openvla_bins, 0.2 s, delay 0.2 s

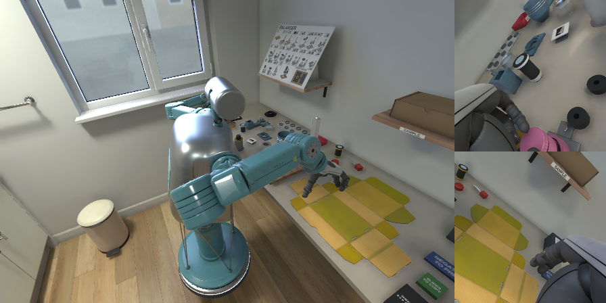R 298 119 663, 9 82 57, 97 -21 15, 96, tips 15 -12 123, 21 106 124, 4 106 125. L -53 -206 1595, 10 81 57, -99 2 15, 12, tips 17 -28 104, 18 -66 105, 7 -43 74. Base. Camera 1541, -9 -82 -57

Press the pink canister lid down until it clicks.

128 128 128 128 128 128 255 128 128 128 128 128 128 128 128 128 128 128 128 128 128 128 6 129 125 126 129 131 126 128 128 127 128 128 128
